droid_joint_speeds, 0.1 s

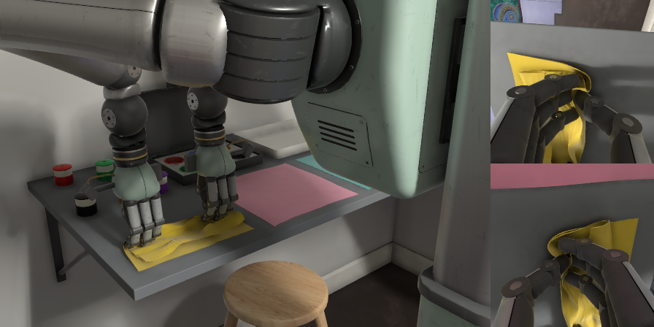R joints 99 -1 -115 95 -63 10 7, 433 61 20, -6 1 -100, -100 1 6, 0, tips 0 -12 145, 23 -5 142, 0 6 147, -23 -4 144. L joints 102 44 -121 118 -66 1 -21, 432 226 20, -6 -1 -100, 100 -1 -6, 0, tips 0 11 145, 23 -1 142, 0 -6 148, -23 3 144. Torso joints 690. Base. Camera -349 582 479, 74 -57 -35, -61 -79 -1

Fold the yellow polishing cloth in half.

[0.07, 0.02, 0.07, 0.08, -0.06, 0.04, 0.05, 1.00, 0.000, 0.000, 0.000, 0.000, 0.000, 0.000, 0.000, 0.000, 0.000, 0.000, 0.000, 0.000, 0.10, 0.05, 0.05, 0.10, -0.08, 0.06, 0.05, 1.00, 0.000, 0.000, 0.000, 0.000, 0.000, 0.000, 0.000, 0.000, 0.000, 0.000, 0.000, 0.000, 0.000, 0.000, 0.000, 0.00]
